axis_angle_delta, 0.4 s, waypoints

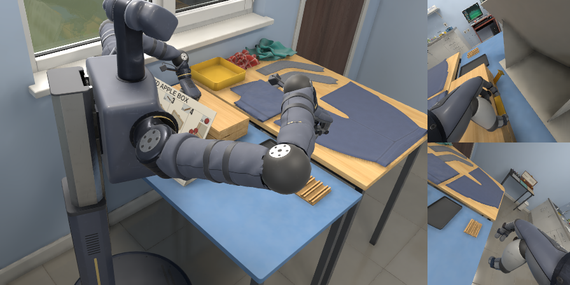R 509 -195 369, 0 0 -100, 97 24 0, 44, tips 15 18 125, 24 76 125, 6 76 125, -10 40 66, -21 39 60. L 363 435 91, -19 -8 -98, -35 94 -1, 28, tips 14 -18 124, 15 -77 126, 6 -45 63, -10 -43 56, -22 -42 51. Base. Camera -154 -977 1061, 34 72 -60, 92 -38 7

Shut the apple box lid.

right position: -0.1 0.0 0.0; rotation: -0.95 0.23 -0.22 0.1; gripper: 4.3; thumb: 0.0 -0.1 -0.1; index: 0.0 0.0 -0.1; middle: 0.0 0.0 0.0; ring: 0.0 0.0 0.0; little: 0.0 0.0 -0.1
left position: -0.1 0.0 -0.4; rotation: 0.58 -0.78 -0.21 0.4; gripper: 1.3; thumb: 0.3 -1.9 -0.4; index: 0.2 2.1 -0.5; middle: 0.0 0.1 0.0; ring: 0.0 0.0 0.0; little: 0.1 0.1 0.1
base: 0.0 0.0 -0.1
